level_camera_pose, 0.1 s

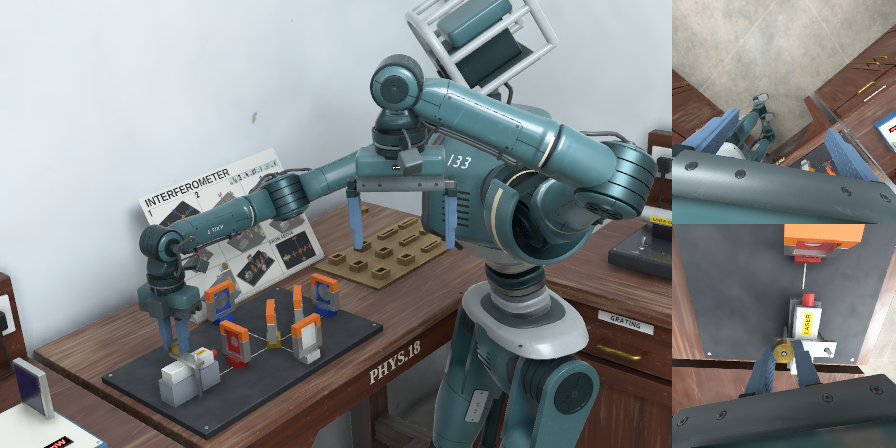R -359 866 1549, 0 100 0, 89 0 -45, 24. L 57 495 1134, 0 100 -1, -99 0 14, 110. Base. Camera 1824, -2 38 92, 100 7 0
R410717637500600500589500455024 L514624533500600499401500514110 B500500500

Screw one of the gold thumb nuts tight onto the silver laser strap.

R410716637500600500589500455000
